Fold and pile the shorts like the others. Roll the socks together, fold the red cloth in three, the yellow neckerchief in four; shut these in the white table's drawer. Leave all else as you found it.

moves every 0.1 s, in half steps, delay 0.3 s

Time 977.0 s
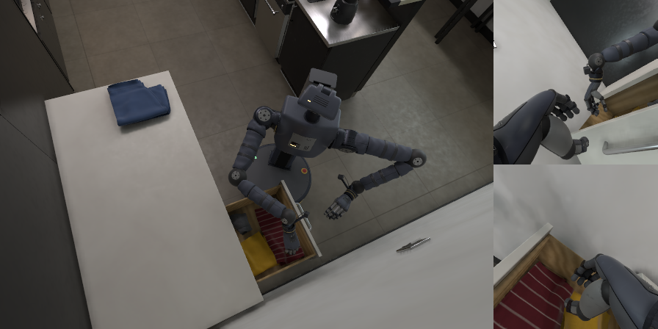C564 R600871317500600500539500408033t514523624i521571625m504571625r487572622l472574609e527831389 L651858354438561451541579547045t515483624i521423625m504423625r487423622l473421609e747796408

R466448550503484501500
R466450550503484501500
R465454548504486503500
R463456549504486503500
R462456552503484501500
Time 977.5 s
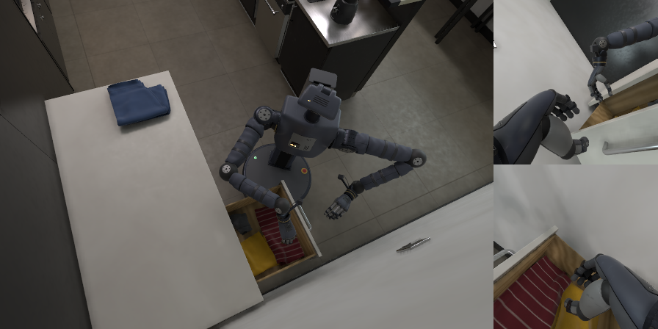C564 R593859327499600501549502413033t514523624i521571625m504571625r487572622l472574609e517826393 L651858354438561451541579547045t515483624i521423625m504423625r487423622l473421609e747796408

R462460552504484500500
R459460551505484502500
R459460551504484503500
R458462552504484503500
R456464553504482503500
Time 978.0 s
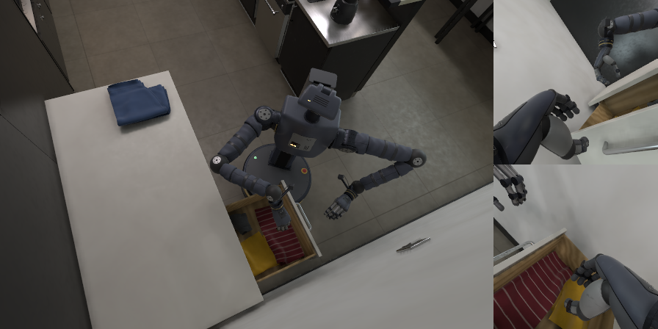C564 R582846343497600504561505421033t514523624i521571625m504571625r487572622l472574609e504820402 L651858354438561451541579547045t515483624i521423625m504423625r487423622l473421609e747796408

R454466554504482503500
R454468554504482503500
R456468553504482503500
R459472547503484501500e472484540
R464478539501486502500e478486535
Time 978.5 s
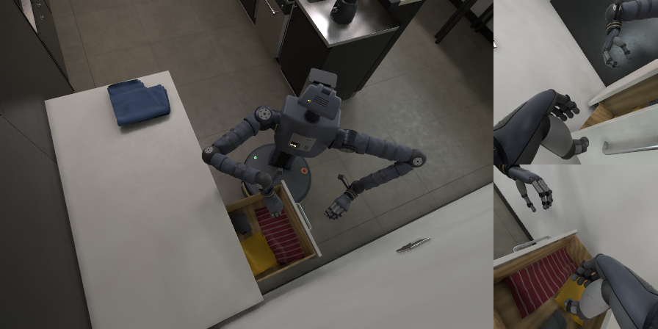C564 R571837355494600505572508431033t514523624i521571625m504571625r487572622l472574609e496817411 L651858354438561451541579547045t515483624i521423625m504423625r487423622l473421609e747796408

R473486530501490502500e485488526
R482492521503492501500
R490496510
R496498502
hold
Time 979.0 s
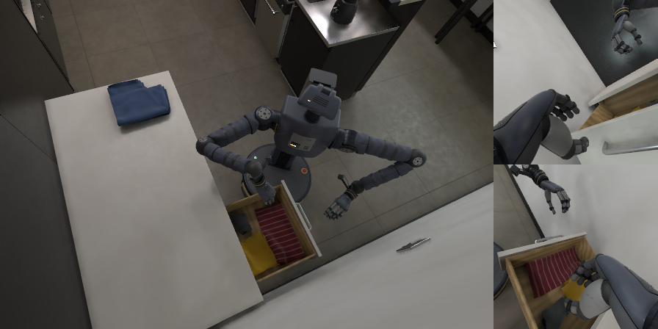C564 R561831367492600505580510441033t514523624i521571625m504571625r487572622l472574609e488814421 L651858354438561451541579547045t515483624i521423625m504423625r487423622l473421609e747796408

hold
L499506503496504502500
L499514503494508506500t500499500r500501500
L497522504491514509500t500495500i500502500m500501500
L497528506488518511500t500498500m500502500r500502500l500501500
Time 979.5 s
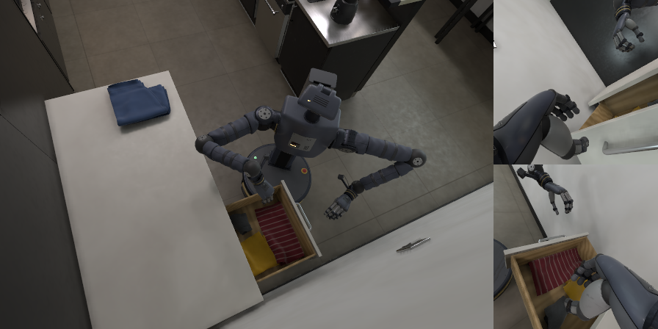C564 R560830368492599506582510443033t514523624i521571625m504571625r487572622l472574609e488814422 L651858354438561451541578547045t515483624i521423625m504423625r487423622l473421609e747796408

L493536508486522512500t500493500i500504500
L489542508484522513500t499500500i500501500r500502500l500502500
L486544508484522513500t500495500i500503500m500501500
L482542509486520512500t500502500i500499500m500499500r500502500l500502500
L480540509489516508500t500497500i500502500m500501500r500501500
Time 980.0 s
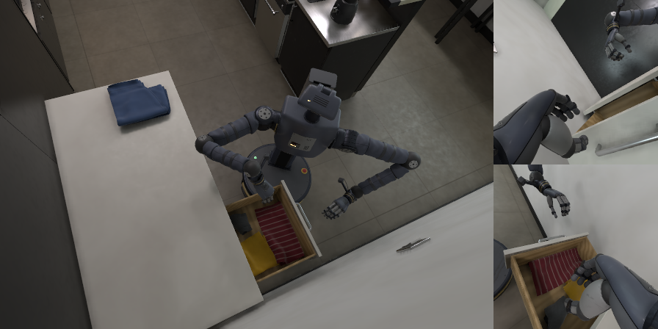C564 R560830368492599506582510443033t514523624i521571625m504571625r487572622l472574609e488814422 L649864355427551455539586533039t515480624i521426625m504425625r487424622l473422609e749811411

L477538508492514506500t500502500i500501500m500502500r500502500l499502500
L474538507495510503500t500496500i500502500m500501500r500501500
L471536509496506502500t500501500m500502500r500501500
L466534509t500497500i500502500m501500500l500501500
L464532508t500501500i500499500m500499500r500501500
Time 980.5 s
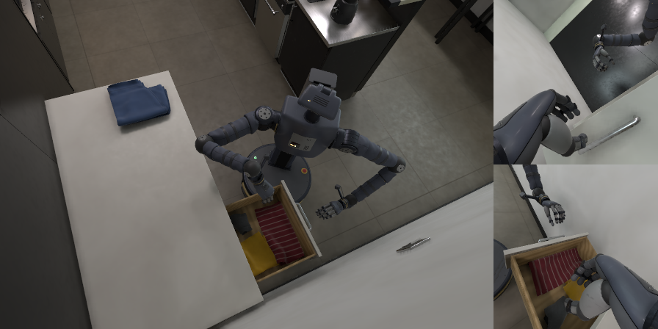C564 R560830368492599506582510443033t514523624i521571625m504571625r487572622l472574609e488814422 L643876358415538463535592516035t515477624i521428625m504427625r488427622l473425609e744838416

L461530503t500501500i500499500m500501500
L459526495i500499500
L463522490
L468514487
L476510490
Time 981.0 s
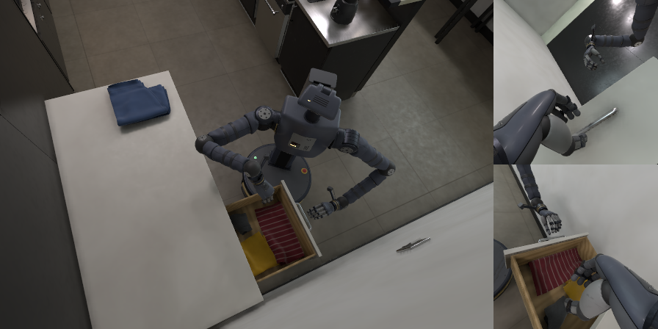C564 R560830368492599506582510443033t514523624i521571625m504571625r487572622l472574609e488814422 L635884360414537464534593515034t515477624i521428625m504427625r488428622l472426609e739849417

L483506493
hold
L497500499
hold
hold
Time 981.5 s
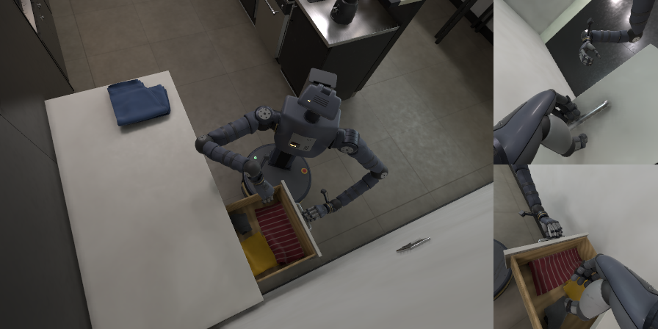C564 R560830368492599506582510443033t514523624i521571625m504571625r487572622l472574609e488814422 L626888357415537464534593515034t515477624i521428625m504428625r488428622l472426609e734857415

Lt500498500i500501500r500503500l500503500
Lt501485497i500508499m500503500
Lt500497500i500502500m500501500r500502500
Lt501484496i500509498m500505499
Lt499504502i500501501m500502501r500502500l500503500
Lt500498500i500502500m500501500
Lt501489496i500507498m500504499l500502500
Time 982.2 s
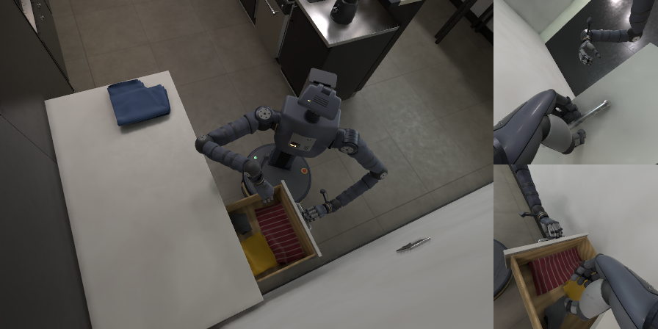C564 R560830368492599506582510443033t514523624i521571625m504571625r487572622l472574609e488814422 L626888357415537464535593515023t515470623i521433625m504430625r488431621l472428609e734857415

Lt500505501i500499500m500501500
Lt500505502i500498501m500499501r500503500l500502500
Lt500499500i500501500m500501500l500503500
Lt502482493i499510497m500505498r500505500l500504500
Lt500500501i500501500m500503500r500503500l500503500
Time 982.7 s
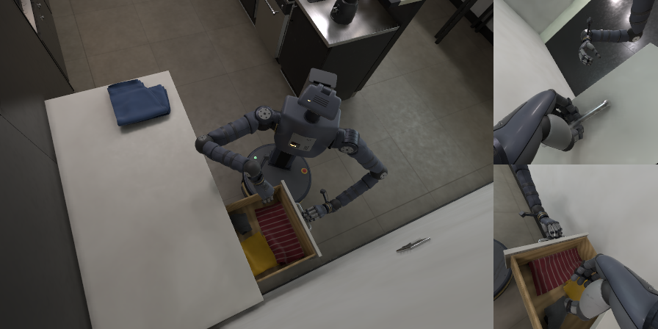C564 R560830368492599506582510443033t514523624i521571625m504571625r487572622l472574609e488814422 L626888357415538464535593515010t516462622i521439624m504434624r488433621l472431609e734857415

Lt499509503i500498502m500503501
Lt500495499i500501500m500501500r500502500l500503500
Lt503474489i500513495m500507497r500501500l500501500
Lt500503501i500499501m500501501r500499500
Lt499506502i500495502m500498501r500504500l500503500
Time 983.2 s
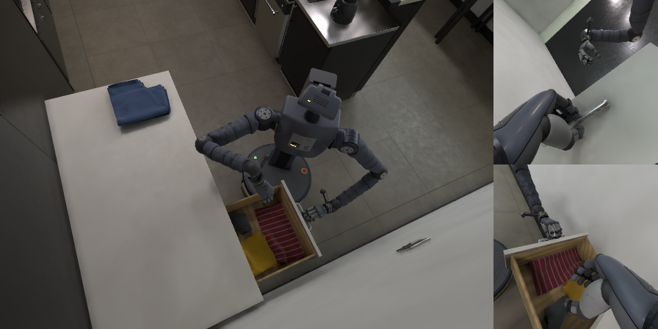C564 R560830368492599506582510443033t514523624i521571625m504571625r487572622l472574609e488814422 L626888357415537464534593515012t516465624i521439625m504437625r488438621l472435609e734857415

Lt500495498i499500500m500499500r500504500
Lt502478491i499511496m500506498r500502500l500501500
Lt503477490i500512496m500507498r500503500l500503500
Lr500502500
Lt502486494i500506498r500503500l500502499
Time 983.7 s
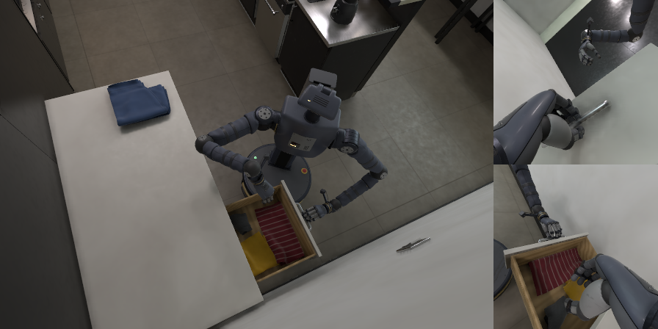C564 R560830368492599506582510443033t514523624i521571625m504571625r487572622l472574609e488814422 L626887357415537464534593515007t515462623i521441625m504438625r488441622l472439609e734857415

Lt503478489i499510496m500502499l501503499
Lt503478489i499509496
Lt504470482i499514493m501504498
Lt505468481i500515493
Lt505467480i500516492m500504498r500501500
Lm500504499
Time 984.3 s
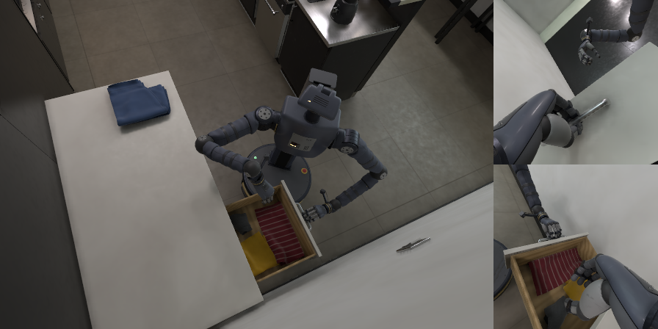C564 R560830368492599506582510443033t514523624i521571625m504571625r487572622l472574609e488814422 L626888357415538464535593515000t516456621i519447623m504447622r488445622l473440609e733857415

Lt505467480i495516492r500502500
hold
Li497517492m500504498
Lr500501500
hold
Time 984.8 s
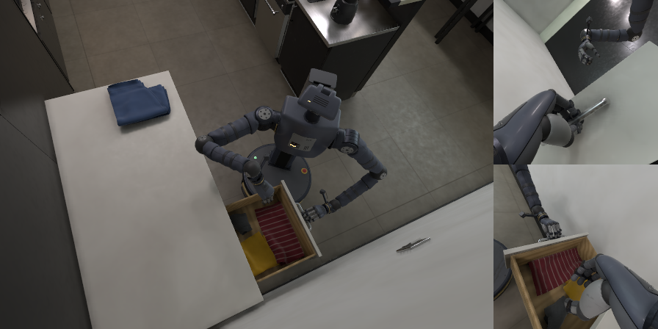C564 R560830368492599506582510443033t514523624i521571625m504571625r487572622l472574609e488814422 L626889357415538464535593515000t515455621i521448623m504449622r488446622l473440609e733857415

Lr500501500
hold
L499494498
L494494497
L487494493t507466480
L478494489
L468492487t507466479i501518491
L460492485
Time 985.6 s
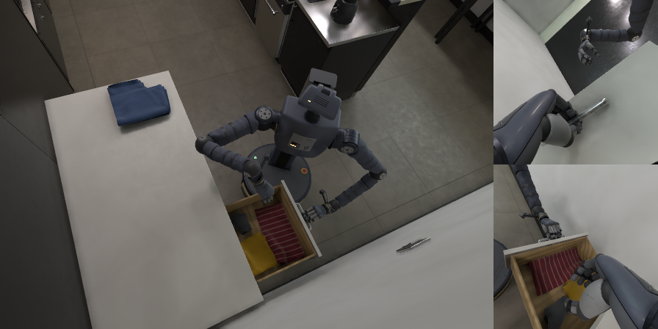C564 R560830368492599506582510443033t514523624i521571625m504571625r487572622l472574609e488814422 L625889356415537464534593514000t514455621i519448623m504450621r488447622l473441609e732858415

L452492483
R496500502 L449492482
L449492482
L449492482
L449492482
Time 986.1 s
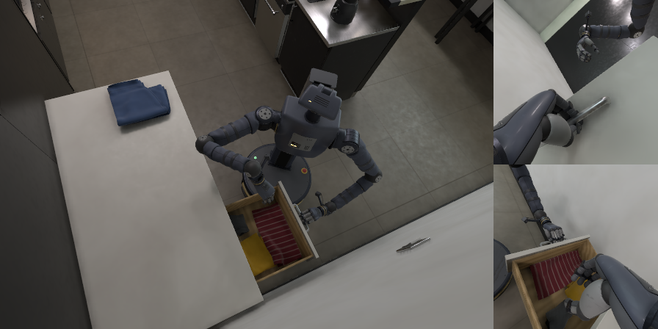C564 R561830368492599506582510443033t514523624i521571625m504571625r487572622l472574609e488814422 L617889352414537464534593515000t514455621i521449623m504450621r488447622l473443609e726864412

L449492482
L449492482
L449492482
L449492482r500501500
L449492482
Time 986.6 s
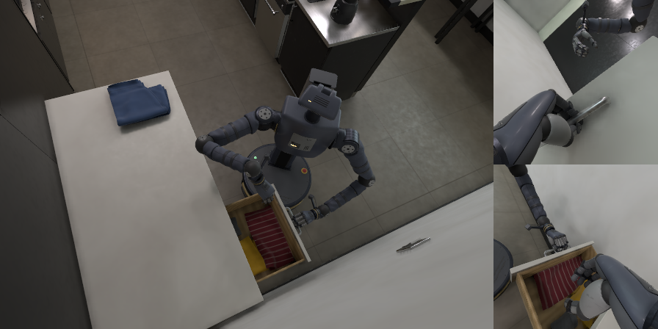C564 R560830368492599506582510443033t514523624i521571625m504571625r487572622l472574609e488814422 L607889348414537464534593515000t514455621i521449623m504450621r488447622l473443609e720868408

L448492480
L448492480
L449492482
L449492482
L449492482
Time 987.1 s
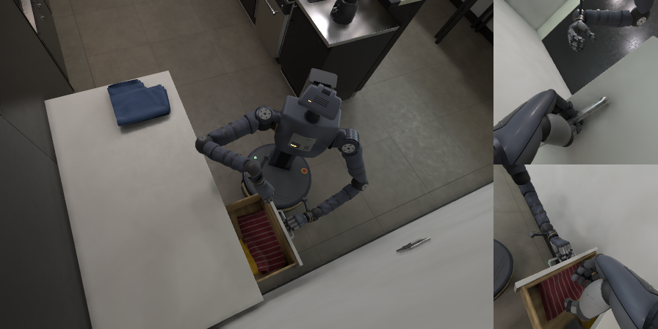C564 R560830368492599506582510443033t514523624i521571625m504571625r487572622l472574609e488814422 L596889343414537464534593515000t514455621i521449623m504450621r488448622l473443609e711873403

L449492482
L449492482
L448492480
L448492480
L448492480
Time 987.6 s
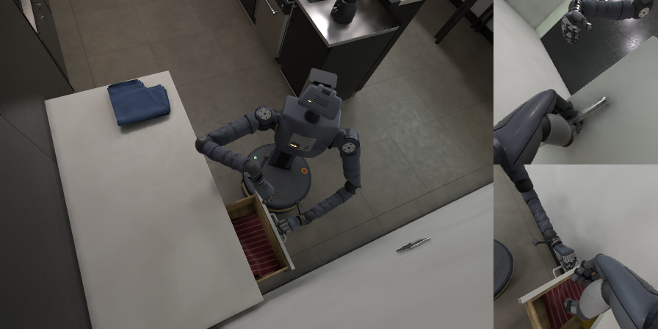C564 R560830368492599506582510443033t514523624i521571625m504571625r487572622l472574609e488814422 L584889338414537464534593515000t514455621i521449623m504450621r488448622l473443609e699876397

L449492482
L449492482
L449492482
L448492480
L448492480
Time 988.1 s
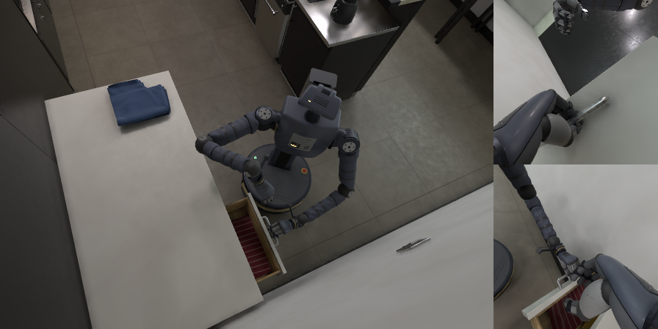C564 R560830368492599506582510443033t514523624i521571625m504571625r487572622l472574609e488814422 L573889333414537464534593515000t514455621i521449623m504450621r488448622l473443609e689877393

L448492480
L451492481
L451492481
L448492480
L448492480
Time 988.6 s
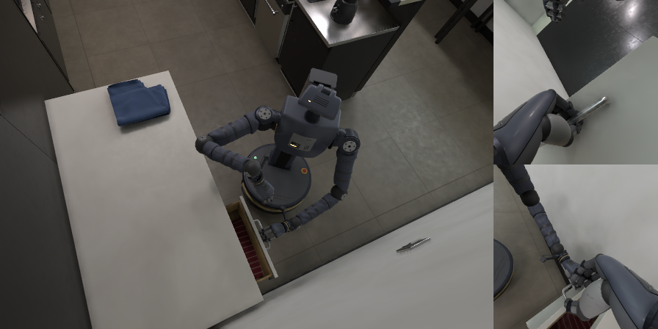C564 R560830368492599506582510443033t514523624i521571625m504571625r487572622l472574609e488814422 L563889329414537464534593515000t514455621i521449623m504450621r488448622l473443609e679877389

L448492480
L451492481
L454492482
L458492484
L464492488
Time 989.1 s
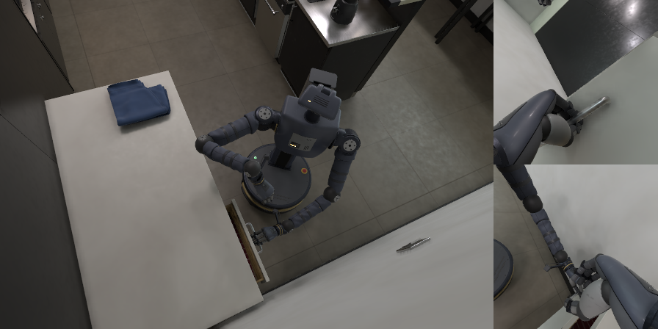C564 R560830368492599506582510443033t514523624i521571625m504571625r487572622l472574609e488814422 L553889324414537464534593515000t514455621i521449623m504450621r488448622l473443609e667875385

L472492490
L478492493
hold
hold
hold
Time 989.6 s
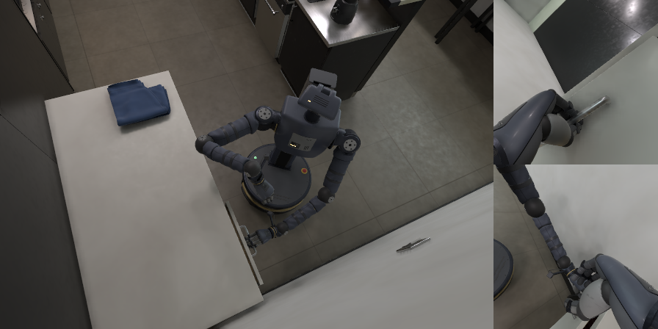C564 R560830368492599506582510443033t514523624i521571625m504571625r487572622l472574609e488814422 L546889321414537464534593515000t514455621i521449623m504450621r488448622l473443609e658872383

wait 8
L489492497
L486492496
L486492494
L484492495
L481492494
L477492492
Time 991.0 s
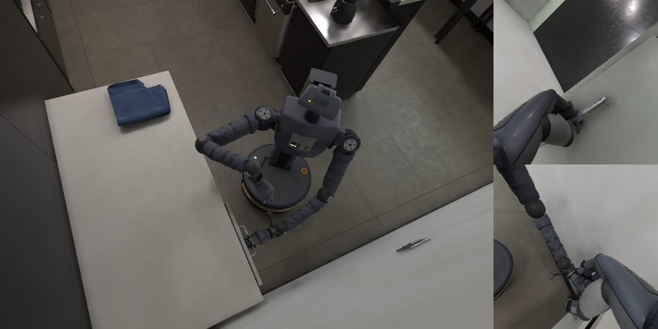C564 R560830368492599506582510443033t514523624i521571625m504571625r487572622l472574609e488814422 L544889321414537464534593515000t514455621i521449623m504450621r488448622l473443609e656871382

L477492492
L477494492
L477494492
L477494492e477480487
L477494492e478478485
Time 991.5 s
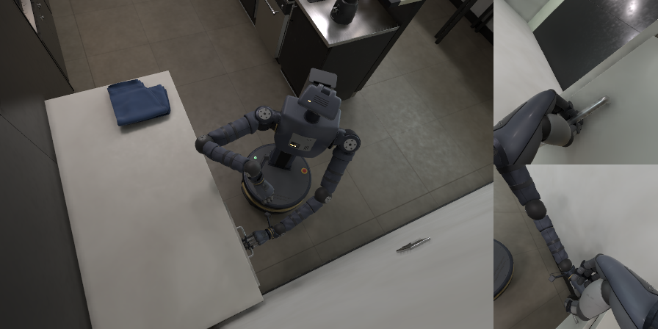C564 R560830368492599506582510443033t514523624i521571625m504571625r487572622l472574609e488814422 L541889319414537464533593515000t514455621i521449623m504450621r488448622l473443609e653870382

L477494492e477480487
L480494493e477482492
L481494494e480484493
L484494495e484484491
L486494494e486486491
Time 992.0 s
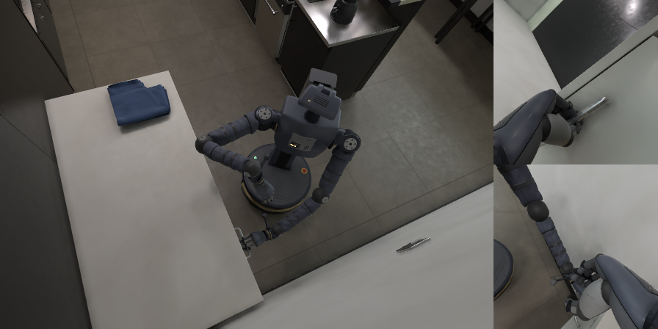C564 R560830368492599506582510443033t514523624i521571625m504571625r487572622l472574609e488814422 L538889318414536464533593515000t514455621i521449623m504450621r488448622l473443609e648866380

Le490490494
hold
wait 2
L486494496
L484494495
L483496493e482484492
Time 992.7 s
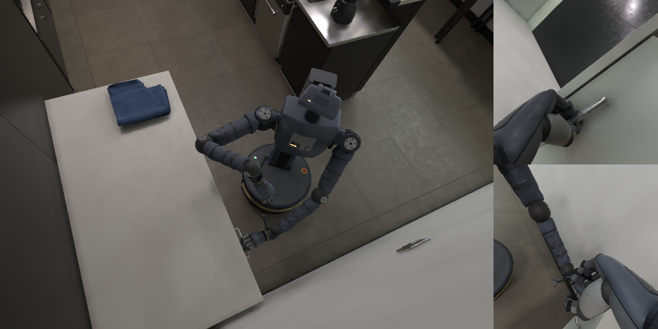C564 R560830368492599506582510443033t514523624i521571625m504571625r487572622l472574609e488814422 L537889317414536464533593514000t513455621i521450623m504450621r488448622l473443609e645864379

L480496492e481480490
Le483484493
R497500499500500500500 Li499514493
hold
hold
L486496496t508467480
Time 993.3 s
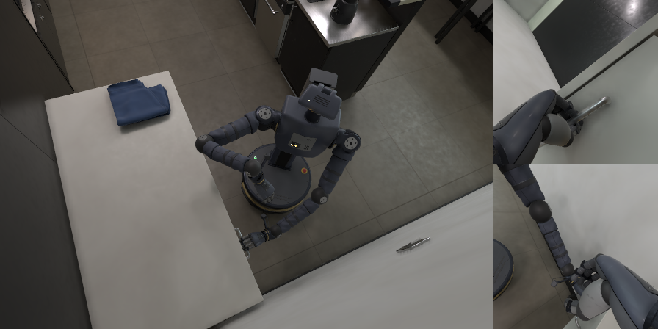C564 R561830369492599506582510443033t514523624i521571625m504571625r487572622l472574609e488814422 L537888317414536464533593514000t513455621i521451622m504450621r488449621l473443609e644863378

R496502497 L492496498t506476487i499508496m500501500r500497500l499500500
L495494498t503495498i500498501m500495502r500495500l499497500e506492490
L497494499t502510503i501490503m500490504r500491500l499494500e508490489
L498494501t502513503i501488503m500489504r500490501l500494500e504492491
L498498501t502512502m500489504r500492501e503496494
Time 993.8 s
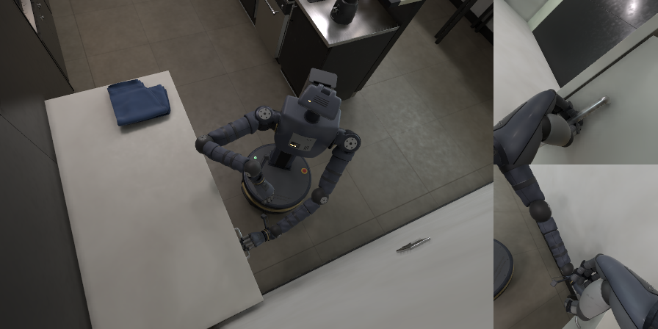C564 R560830368492599506581510443033t514523624i521571625m504571625r487572622l472574609e488814422 L537889317414536464533593515000t513455621i520450622m504449622r488448621l473443609e645864378

L498502501t501510501i500485503m500485504r500490501l500496500e503498496
Lt500504500i500485503m500485503r500491500e499498498
Li500485503m500485503r500492500
Lt500502500i500483503m499484504r499492500l500497500
R498500501 L491502500i501483503m499485504
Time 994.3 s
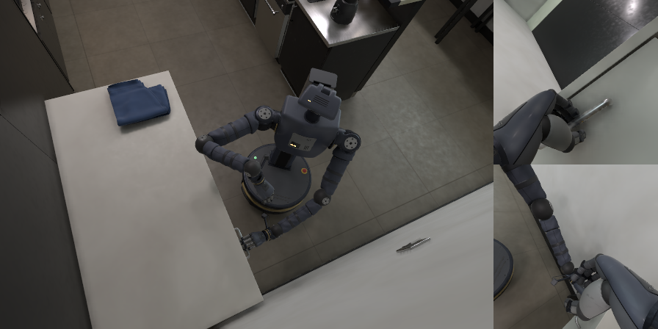C564 R560830368492599506581510443033t514523624i521571625m504571625r487572622l472574609e488814422 L538888317414537464534593515014t515471624i521443623m504442623r488437621l473435609e648863376

L491500500t500504500i501480502m499483503r499493501l500495500
Li501480502m499483503r500495501
Li501480502m499484503
L488498499i500481502m499485504r500498501
L488498499t500503500i500479501m500483503r500497500l500497500
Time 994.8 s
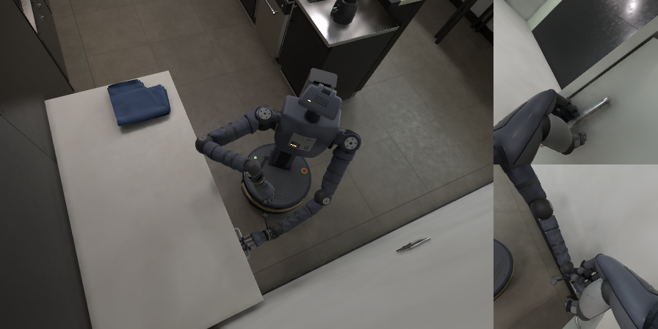C564 R561830368491599506582510443033t514523624i521571625m504571625r487572622l472574609e488814422 L539888318415537464534593515027t515475624i521434624m504432624r487427621l473429609e649863376

Li500478501m500484503
Lt500505500i500476501m500481503r500497500l500496500
Li500477501r500501500
Li500477501m499482503
L484496500
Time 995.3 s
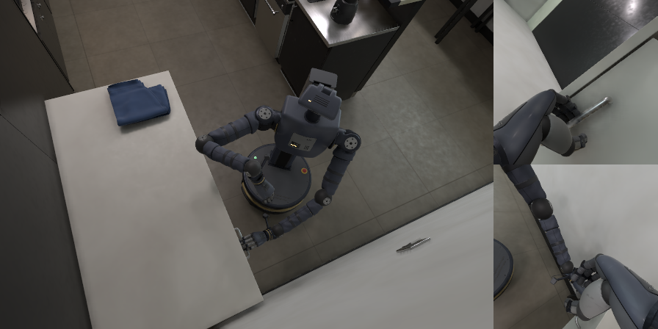C564 R561830368491599506582511443033t514523624i521571625m504571625r487572622l472574609e488814422 L539888318414537464534593515034t515477624i521429624m504428624r487424622l473426609e649863376

Li500477501
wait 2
Lm500486503
Li501478500
hold
Lm499487503
Rt501499500i500502500m500501500r500501500l500501500 L481494499t500501500i501477500l500499500
L488492502
Rt500497500i500503500m500503500r500502500l500503500 L496488505t500502500m499486503r500499500l500498500
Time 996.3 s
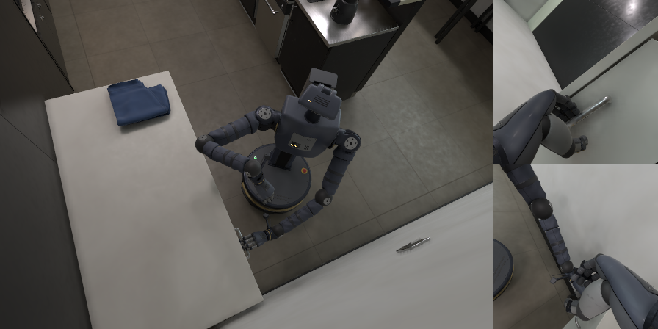C564 R561830368491599506582511443033t514523624i521571625m504571625r487572622l472574609e488814422 L540889318414537464534593514041t515480624i521426625m504424625r487425622l473424609e650864376

Rr500502500l500502500 L506486511
Rt500496500i500504500m500504500r500504500l500504500 L518486513t500502500i500482499m500489501r500498500l500498500
L535486518i500491499m500495500r500498500
R502500499t500496500i500503500m501504500r500504500l500504500 L553486522t501499500i499495499m501499498r500491500l500492500
Rt500496500i500503500r500503500l500503500 L561482524t502485497i499510501m501508497
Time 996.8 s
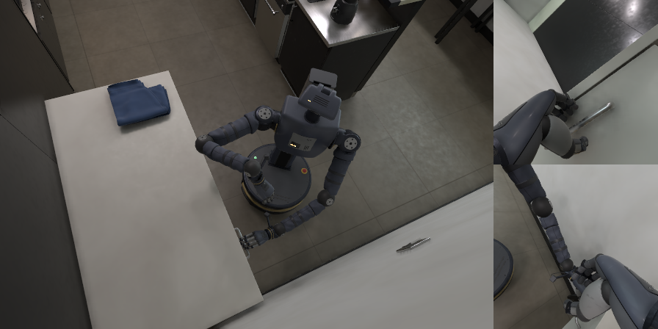C564 R560830368492599506581510443039t515520624i521574625m504574625r487574622l472576609e488814422 L541885319414536464533593514057t515482624i522407626m503413628r487424622l473422609e654864376

Rt500496500i500503500m500503500r500503500l500503500 L560480522t500505500i500509500m500503498r500497500l500497500
Rt500496500i500504500m500503500r500503500l500503500 L558478523i500513500m500505499
Rt500497500m500504500r500503500l500503500 L558478523501500497500t499514501i500507500m500501500r501500500l500499500
Rt500496500i500504500m500504500r500504500l500504500 L558478523r500499500
Rm500503500 L559476521501500497500t500505500i500499500m500498500r500496500l500499501
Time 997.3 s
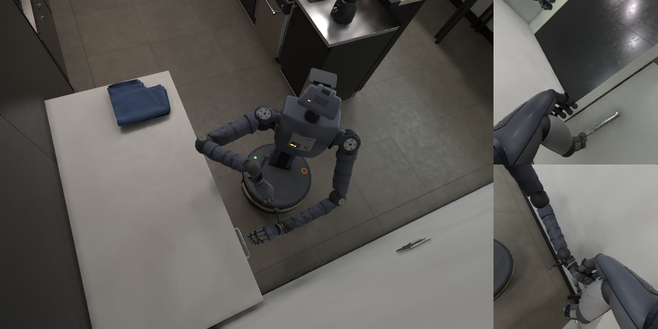C564 R560830368492599506581510443050t515514624i521579625m504579625r487580622l472582609e488814422 L555880325415538464535593515052t515480624i521411625m504415625r487417622l473415609e672869378

Rt500496500i500504500m500504500r500504500l500503500 L559476521501500497500r500497500l500499501
R498500501t500497500r500503500l500503500 L559476521503500496500t500504500i500497500m500497500r500496500l500497500
Rt500496500i500504500m500504500r500504500l500503499 L561476522503502496500t500504500i500498500m500497500l500497499
Rm500503500r500503500l500502499 L563476521503502496500t500504500i500497500m500497500r500497500l500497499
Rt500496500i500504500m500504500r500504500l500503499 L565476520502500495500t500504500i500497500m500497500r500497500l500497499
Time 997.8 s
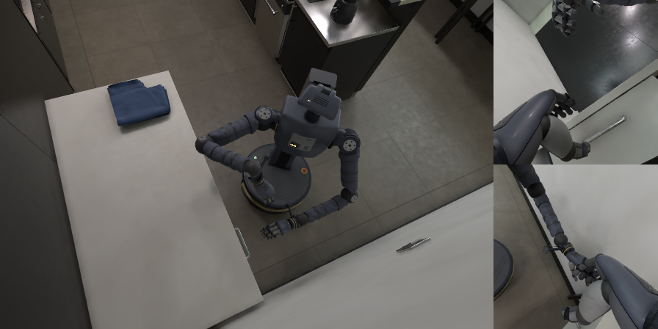C564 R560830368492599506582510443060t515509624i521584625m504585625r487585622l472587609e488814422 L571874331416540464537592516062t515491624i521414625m504415625r488414622l473412610e690870383

Rt500496500i500503500m500503500r500503500 L564476518502500495500i500497500m500497500r500497500l499496498
Rt500495500i500504500m500504500r500504500l500506498 L567476519503500494500t501503500i500497500m500496500r500497500l499496499
Ri500503500m500503500r500503500l500504499 L565476520503500494500t501503500i500497500r500497500l499496499
Rt500497500i500503500m500503500r500503500l500503499 L559478516502500495500t500503500i500497500m500497500r500497500
Rt500497500i500503500m500503500r500503500l500503499 L548482513502500495500t500503500i500497500m500498500r500497500l500498499
